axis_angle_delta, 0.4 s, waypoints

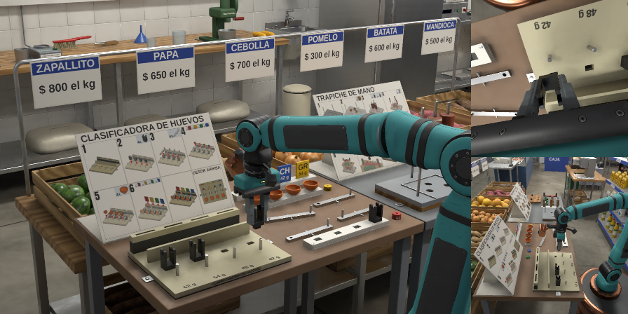R 485 160 93, 1 -1 -100, -13 99 -1, 30. Camera -842 872 767, 85 -42 -32, -44 -90 0

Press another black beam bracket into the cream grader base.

position: 0.6 8.3 -3.0; rotation: 0.91 0.42 -0.08 0.9; gripper: 1.9
